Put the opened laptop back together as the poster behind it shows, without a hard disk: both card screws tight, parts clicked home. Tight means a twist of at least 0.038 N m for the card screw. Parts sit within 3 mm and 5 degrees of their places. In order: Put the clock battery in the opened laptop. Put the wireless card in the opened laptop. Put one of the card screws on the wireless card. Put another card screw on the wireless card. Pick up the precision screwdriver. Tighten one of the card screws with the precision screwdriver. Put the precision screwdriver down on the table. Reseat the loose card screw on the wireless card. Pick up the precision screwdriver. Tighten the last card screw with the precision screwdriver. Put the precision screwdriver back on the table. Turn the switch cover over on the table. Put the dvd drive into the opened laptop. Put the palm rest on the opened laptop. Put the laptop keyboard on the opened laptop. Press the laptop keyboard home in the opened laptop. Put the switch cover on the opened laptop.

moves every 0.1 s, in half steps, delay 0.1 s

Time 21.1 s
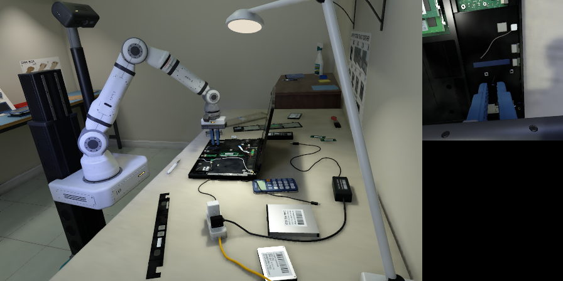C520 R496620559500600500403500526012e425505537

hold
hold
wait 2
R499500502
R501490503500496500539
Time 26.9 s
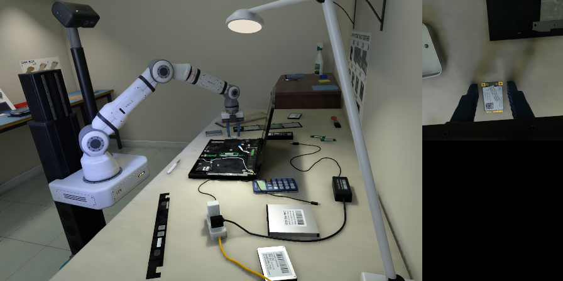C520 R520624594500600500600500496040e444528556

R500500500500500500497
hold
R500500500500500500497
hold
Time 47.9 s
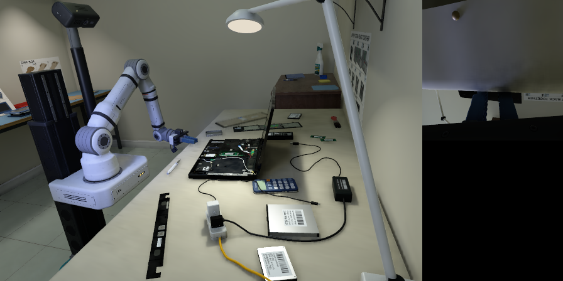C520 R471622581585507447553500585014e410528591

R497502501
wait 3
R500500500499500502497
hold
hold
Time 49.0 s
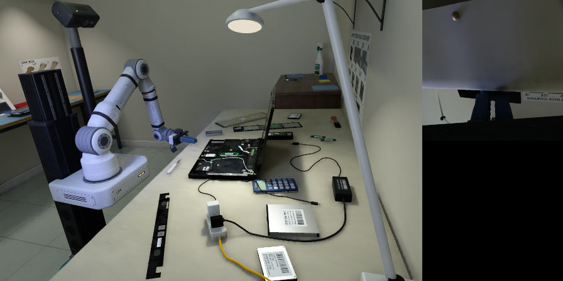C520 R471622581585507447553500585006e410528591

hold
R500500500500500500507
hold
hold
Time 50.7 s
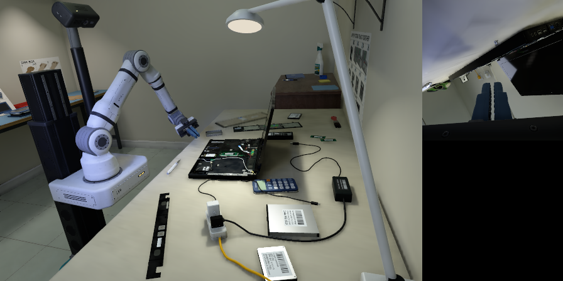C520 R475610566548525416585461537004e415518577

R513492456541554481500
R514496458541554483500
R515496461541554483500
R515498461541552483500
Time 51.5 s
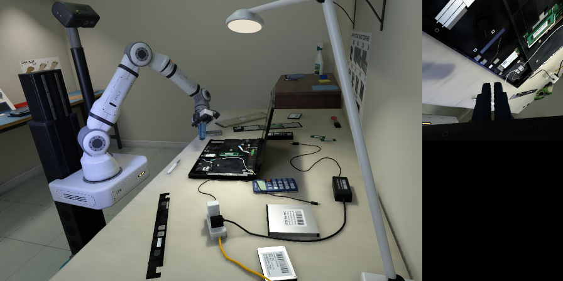C520 R481608548493570429562448441004e424509553

R518498468541554483500
R521500467541554483500
R523500468541552483500
R525500469541552483500
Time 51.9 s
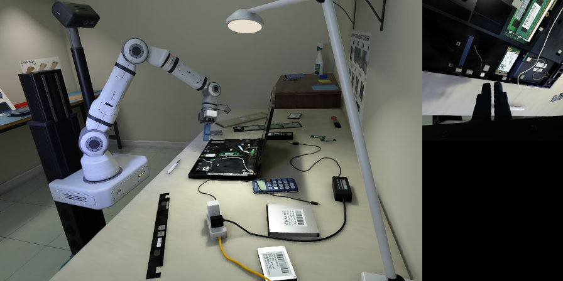C520 R486608541480589460526465410004e424505540

R524500471539552483500
R525500469535546486500
R524498471531540486500
R520498475522528491500
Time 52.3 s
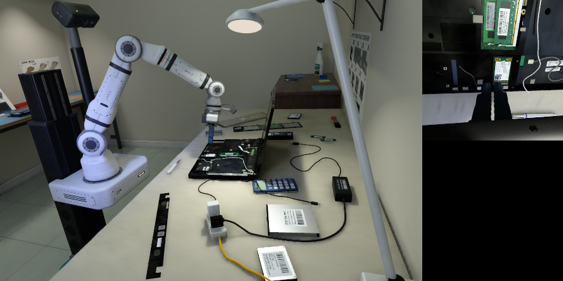C520 R491608535483598493488491401004e423502529

R513498483513518494500
R507500492
R501500496
R501500498500500500500
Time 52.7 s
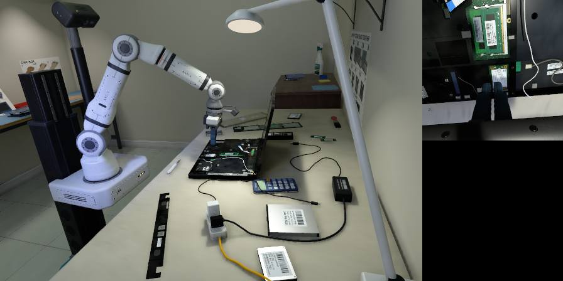C520 R493608532486599503477500403004e423502524

hold
R499500502500500500512
R495498513501502498500
R489498528499506497500
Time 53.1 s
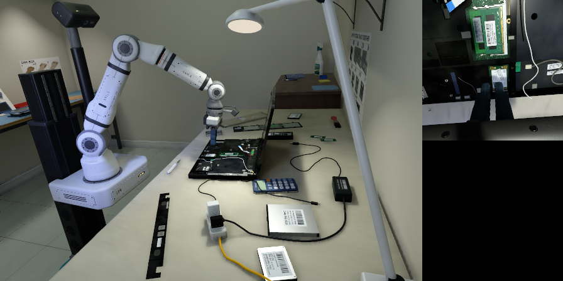C520 R493608532486599503476500403011e423502524

R481498551498510495500
R474500574498514495500
R469502589498520493500
R465508598497522492500
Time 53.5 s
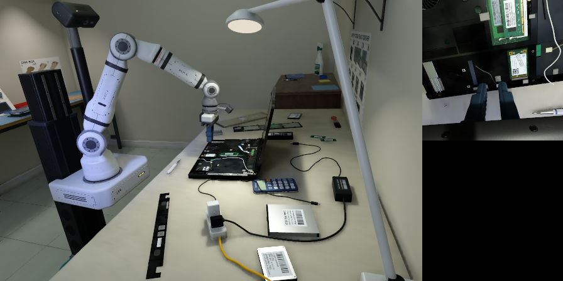C520 R488608547491600503466499406016e417499529

R463512599497522490500
R465516598497522490500
R469520589498520493500
R474524576498516495500
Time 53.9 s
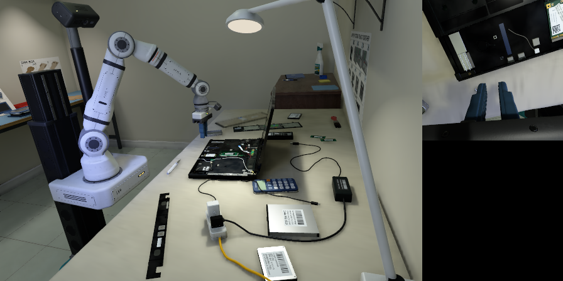C520 R482611565498600501453499412016e414498536

R480522552500512496500
R487516534
R494508515
hold
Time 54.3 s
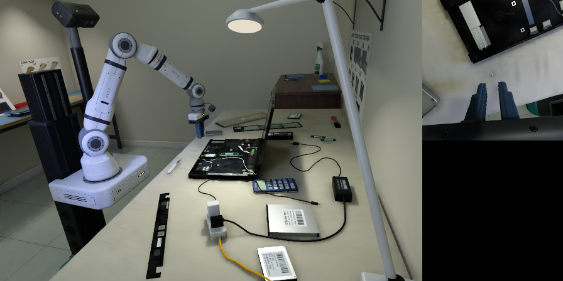C520 R478616576500600500447500415016e413499542

R500500500500500500500
hold
R500500500
hold
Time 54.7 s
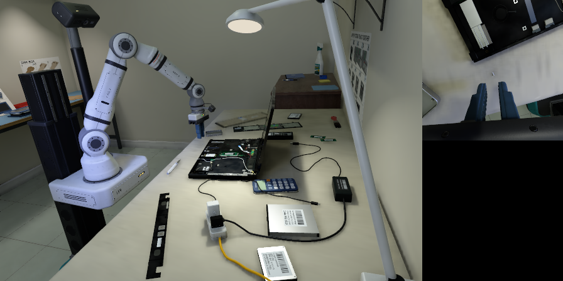C520 R478616576500600500447500415016e413499542

R501502498500496500500
R501506498500492500494
R499510497500484500500
R499514497500478500500
R501520498500476500500
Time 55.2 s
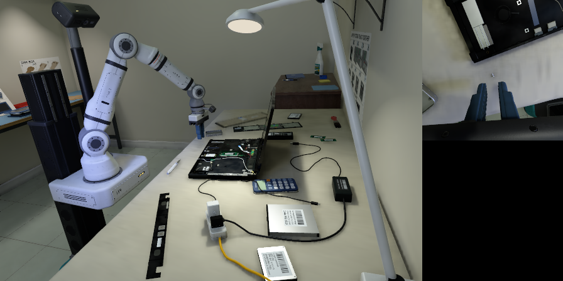C520 R478617575500600500452500412012e414500542

R501522498500480500500
R498522499500486500500
R498522499500492500500
R500518500
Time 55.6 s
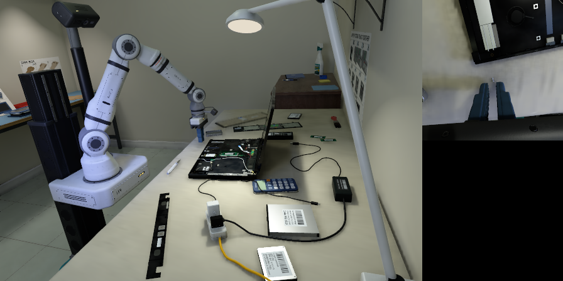C520 R478621575500600500465500406010e416501543

R502512501
R500508500
R500506500
hold
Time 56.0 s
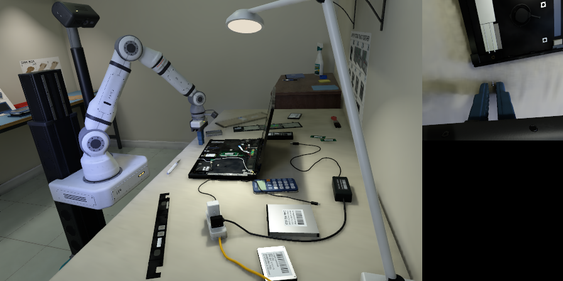C520 R478624575500600500467500406010e418502544

hold
R500502500
R500500500500500500497
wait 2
R498500499500500500497
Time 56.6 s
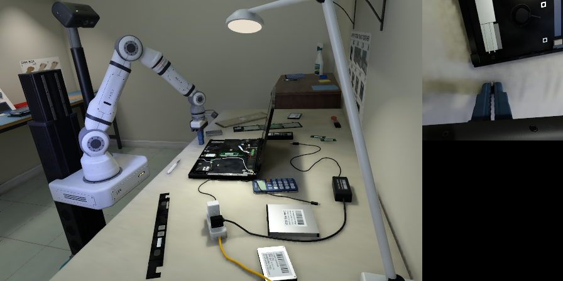C520 R478624575500600500467500406005e418502544

hold
R500500500500500500503
hold
hold
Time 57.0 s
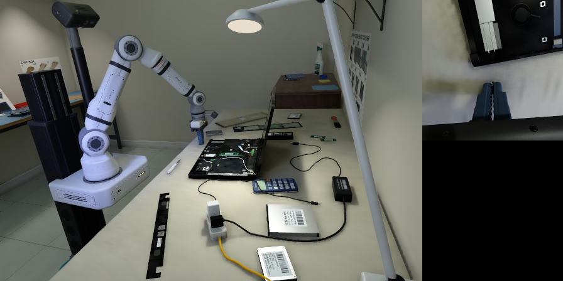C520 R478624575500600500467500406003e418502544

hold
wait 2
R497500501
R493500502500504500500
R487500506500508500500
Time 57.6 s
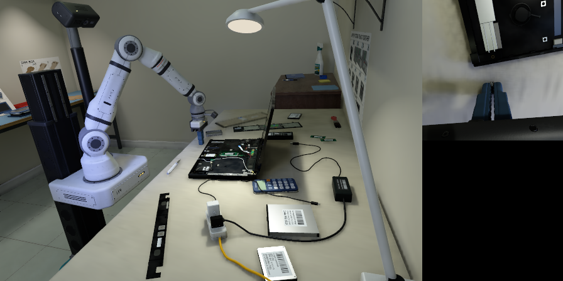C520 R477624575500600500466500406004e417502544

R482500508500510500500
R479500509500510500500
R478500509500512500500
R477500510500514500500
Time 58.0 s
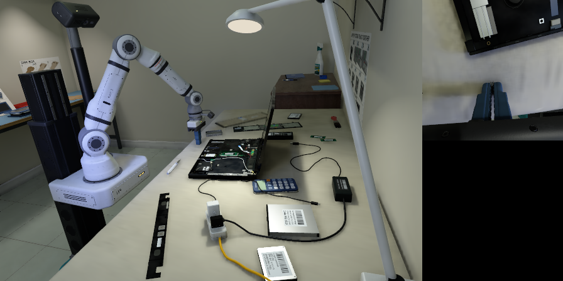C520 R473624577500600500458500409004e415501544

R477500510500514500500
R479500509500512500500
R482500508500510500500
R485500505502508501500
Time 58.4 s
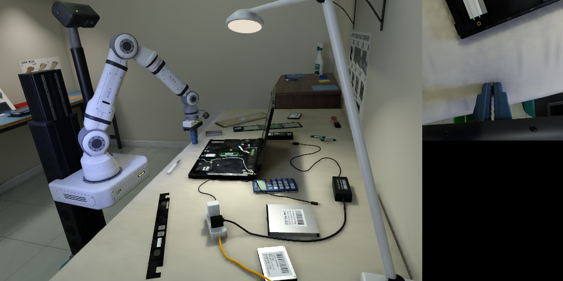C520 R469624579500600500450500413004e413500545

R490500503
R497500501500502500500
R499500502
hold
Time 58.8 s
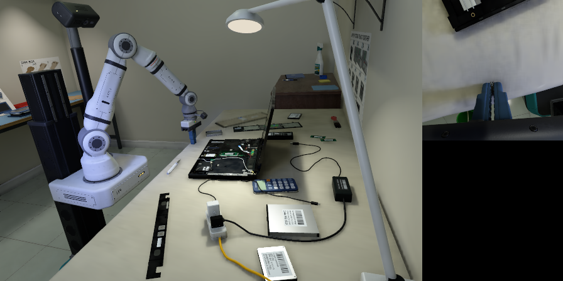C520 R468624580500600500448500414004e412500545

hold
R500500500500500500508
hold
hold
hold
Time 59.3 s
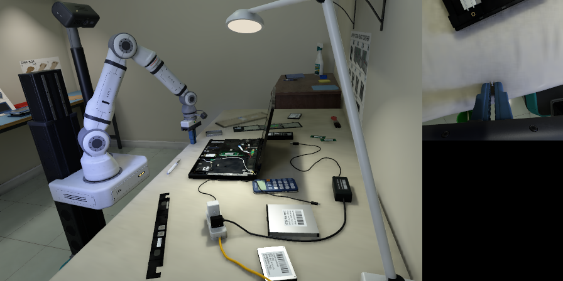C520 R467624580500600500448500414012e412500545

hold
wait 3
R500498500
R500494500
R500486500
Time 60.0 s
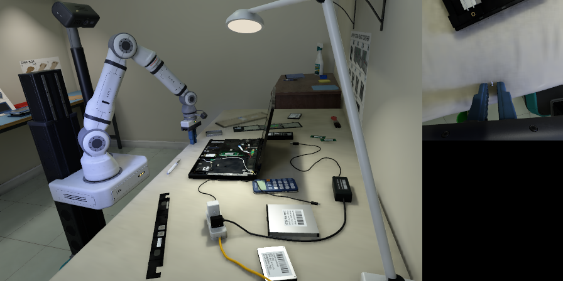C520 R467624580500600500448500414012e412500545

R500476500
R500468500
R500470500
R498478499
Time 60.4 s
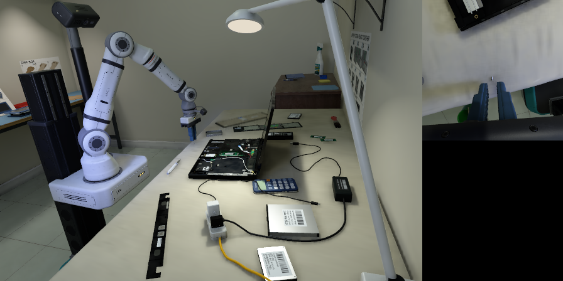C520 R467618580500600500448500414012e409498543

R500490500
hold
hold
R500494500497496501500
R499488497495492502505
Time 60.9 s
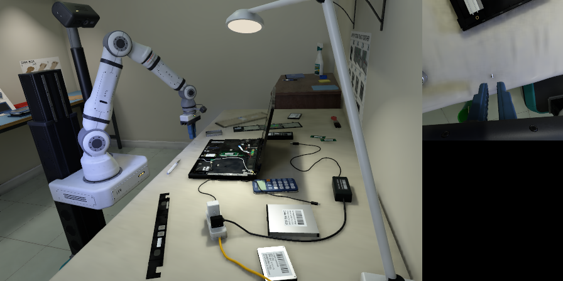C520 R467617580500600500449500414012e408497543

R497486497488480504500
R495488496480466507500
R495492496474452512497
R498496493469444514500
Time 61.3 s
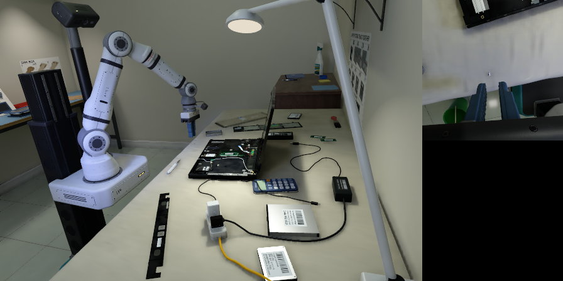C520 R467614579497600491462491408017e408498544

R497498492465440514500
R497500492464440516500
R498498493464440516500
R500498494463440518500
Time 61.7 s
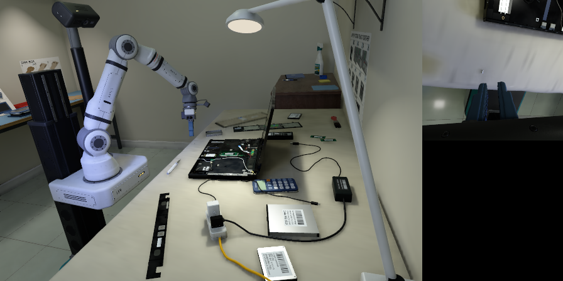C520 R466614577496594466505466406014e412502552

R498498493461442517500
R500500494461442517500
R502498494463444518500
R502498494461446517500
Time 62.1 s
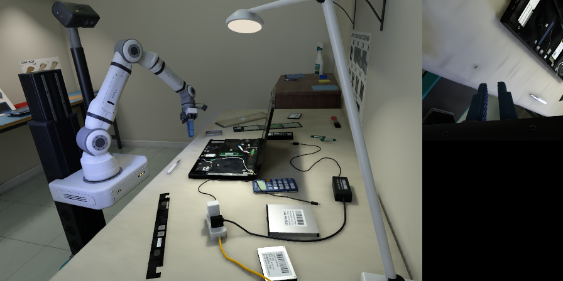C520 R466613576505581441548446431014e413506561

R503498497461446517500
R503498499459446519500
R503498497457446518500
R505500498455444517500
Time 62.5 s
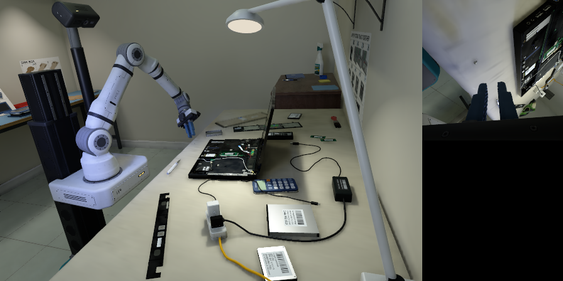C520 R467613575525560424579442480014e412511570

R506500500455446517500
R506500502453448517500
R505500504454448515500
R505500504453448512500
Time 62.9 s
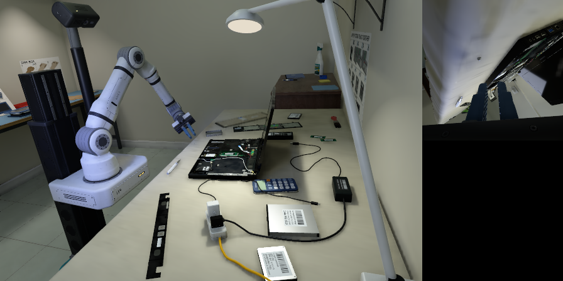C520 R468613575547541422584452525014e410514576

R504502506453450512500
R503506508453452510500
R503510508454454508500
R503516508456458505500
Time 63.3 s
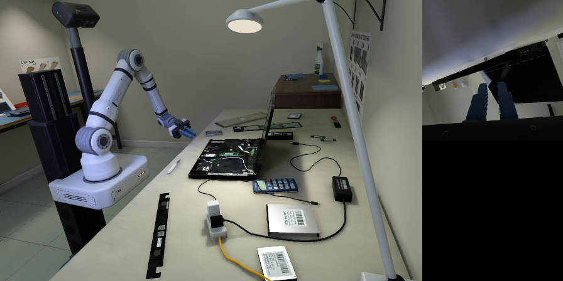C520 R469613577572521433570476568014e408517581

R502524507465466502500
R500528504478476502500
R501528503489488502500
R501524503496496500500
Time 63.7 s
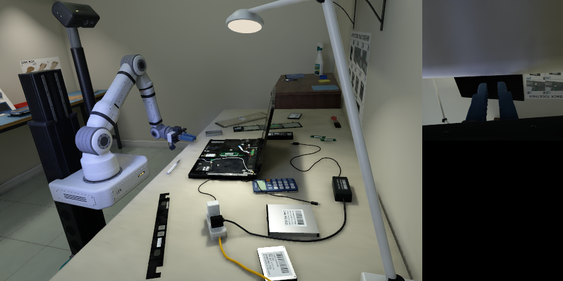C520 R470618578586508450550498586014e409523587

R499516502
R498510499
hold
hold
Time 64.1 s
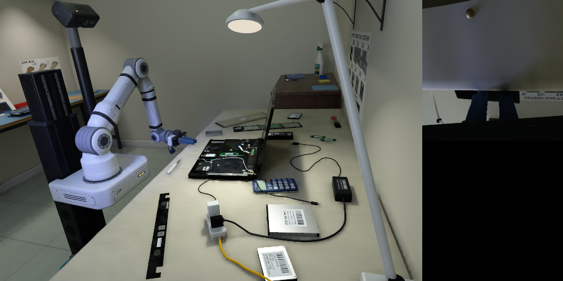C520 R470622578587507452549500587014e410527590

R500500500500498500500
R500498500499494502500
R499498502499490502500
R497498501500486500500
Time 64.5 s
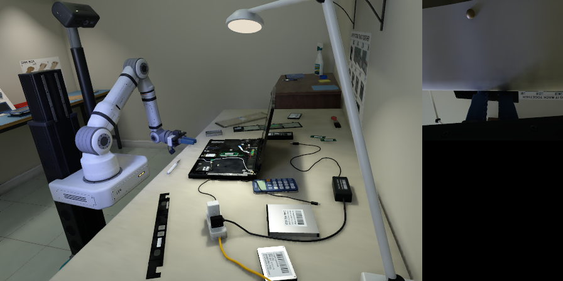C520 R470622578588507453547500588014e410527590

R497500501500488500500
R499502502500492500500
hold
hold
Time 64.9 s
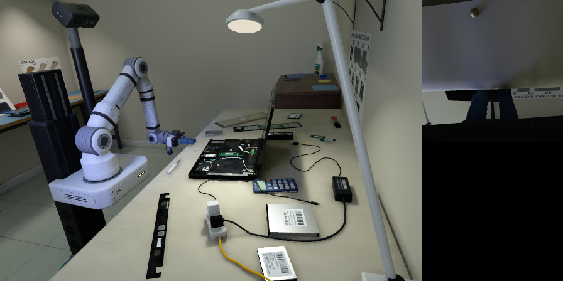C520 R469622579592507461539500592014e409526589

R500500500502500501497
hold
hold
R500500500500500500497
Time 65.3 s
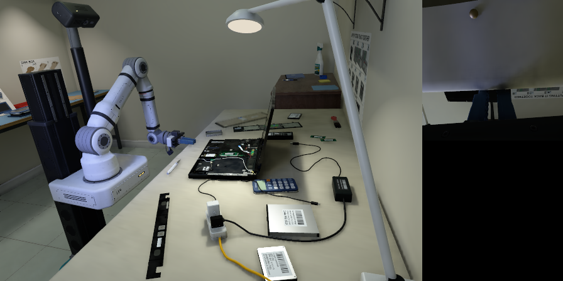C520 R469622579592507461539500592011e409526589

hold
R500500500500500500497
hold
R501500498500500500507
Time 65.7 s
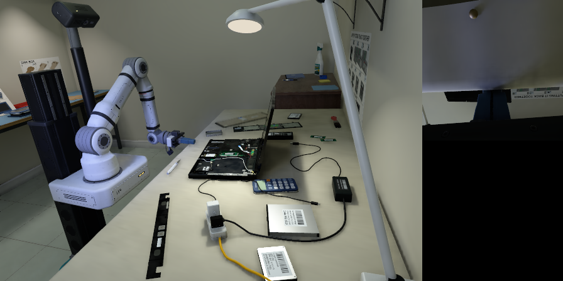C520 R469622579592507461539500592000e409526589

hold
hold
hold
hold
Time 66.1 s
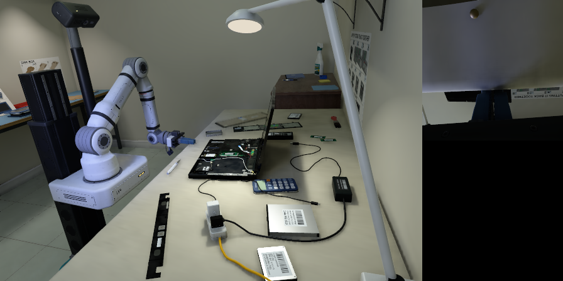C520 R469622579592507461539500592004e409526589

hold
R500500500500500500510
hold
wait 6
R502500501500502500500
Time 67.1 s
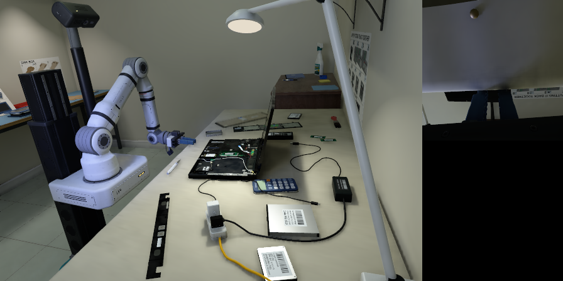C520 R469622579592507461539500592014e409526589

R503498499500504500500
R506498496499508502500
R508498495499510502500
R508500495500510500500
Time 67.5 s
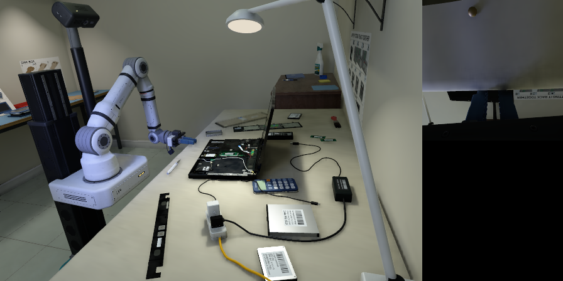C520 R471621578590507456544500590014e410526589

R505502498500508500500
R503502499
hold
hold
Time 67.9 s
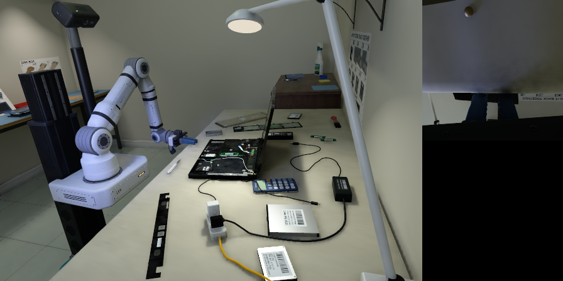C520 R471622578588507453547500588014e411526589

R503500499500500500497
hold
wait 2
R500500500500500500497
hold
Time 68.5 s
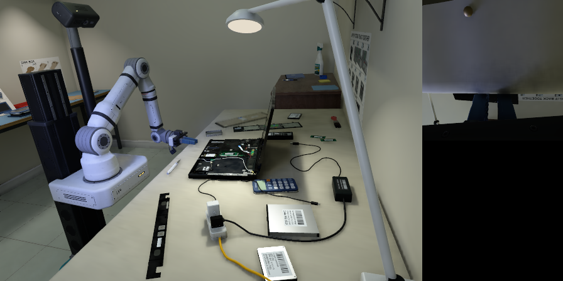C520 R471622578588507453547500588007e411526589

R500500500500500500497
hold
R500500500500500500504
hold
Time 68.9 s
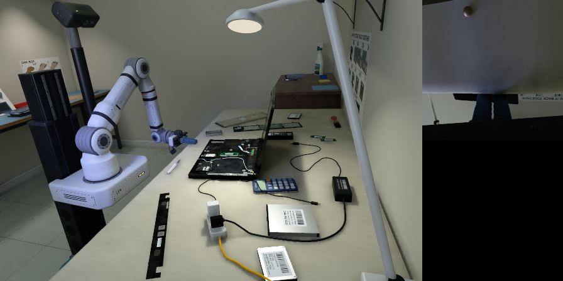C520 R471622578588507453547500588003e411526589

hold
hold
R500500500500500500497
hold
hold
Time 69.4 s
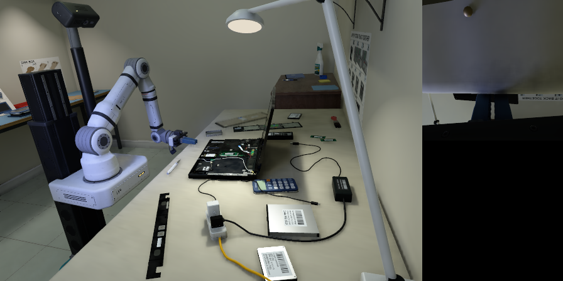C520 R471622578588507453547500588005e411527589

R500500500500500500509
hold
hold
hold
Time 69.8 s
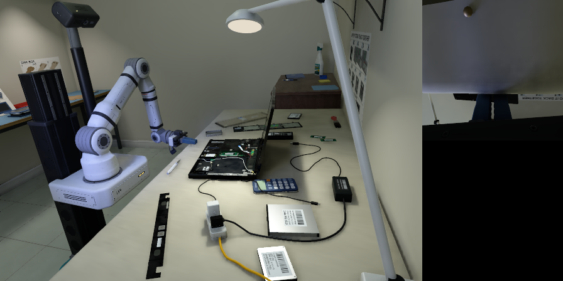C520 R471622578588507453547500588004e411527589

R500496500
R500492500
R500488500
R500488500
